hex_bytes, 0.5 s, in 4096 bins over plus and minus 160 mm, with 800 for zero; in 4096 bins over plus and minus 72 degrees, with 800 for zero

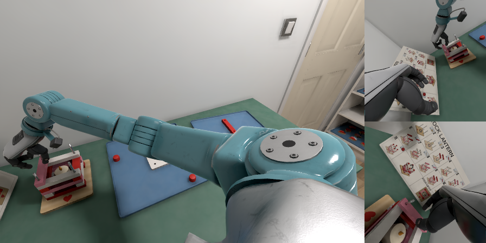R -448 428 351, -10 98 19, -89 -1 -45, 14, tips 14 26 124, 15 67 125, 7 44 74. L -385 335 65, 0 100 0, 77 0 -64, 50, tips 15 -14 124, 21 -79 125, 4 -79 125. Base. Head -59 37. Camera 560, 0 60 80, 100 0 0

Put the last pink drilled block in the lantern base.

8873EB66A80682681AD8D8008008008008008008008008008008008008008008007AB800800800800800800800800800800800800800800
